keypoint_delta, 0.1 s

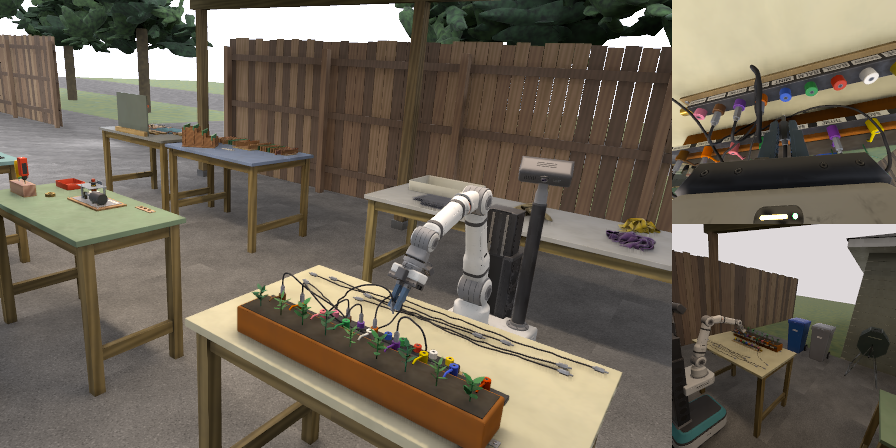R 222 676 1408, -37 87 -33, 66 0 -75, 14. Base. Camera 816, 2 29 96, 100 -6 0

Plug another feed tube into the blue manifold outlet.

R497535504505488464490488488
